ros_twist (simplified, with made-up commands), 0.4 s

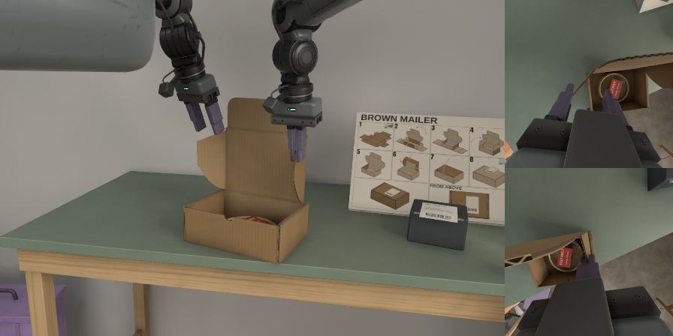R 562 -9 206, 20 4 -98, 19 -98 0, 2. L 526 217 249, 38 -4 -92, -11 -99 0, 56. Base. Camera -185 -451 376, 78 59 -23, 61 -79 2

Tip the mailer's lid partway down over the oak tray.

right_twist: {linear: {x: 0.000, y: 0.000, z: 0.000}, angular: {x: 0.00, y: 0.00, z: 0.00}}
right_gripper: {position: 0.000}
left_twist: {linear: {x: 0.035, y: 0.073, z: 0.000}, angular: {x: -0.26, y: -0.66, z: -1.14}}
left_gripper: {position: 0.056}
cmd_vel: {linear: {x: 0.000, y: 0.000}, angular: {z: 0.000}}
